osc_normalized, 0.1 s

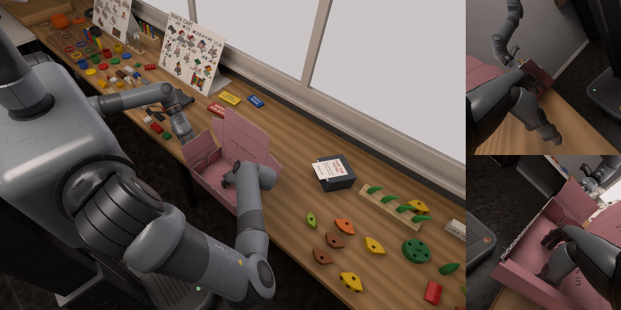R 428 -59 819, 2 1 -100, -12 99 1, 76, tips 17 0 124, 28 93 125, 6 93 125, -17 93 121. L 391 219 864, 3 -21 -98, 14 97 -21, 96, tips 17 16 121, 28 -97 125, 6 -96 125, -17 -95 121. Base. Camera 95 -462 1710, 39 48 -79, 78 -63 0

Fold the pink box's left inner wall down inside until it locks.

[0.000, 0.000, 0.000, 0.000, 0.000, 0.000, -0.61, 0.000, 0.000, 0.000, 0.000, 0.000, 0.000, 0.000, 0.000, 0.000, 0.000, 0.000, 0.000, 0.025, -0.013, 0.036, -0.027, 0.014, 0.015, -0.58, 0.000, -0.034, 0.000, -0.001, 0.012, 0.003, 0.000, 0.014, 0.002, 0.002, 0.022, -0.001, 0.000, 0.000, 0.000]
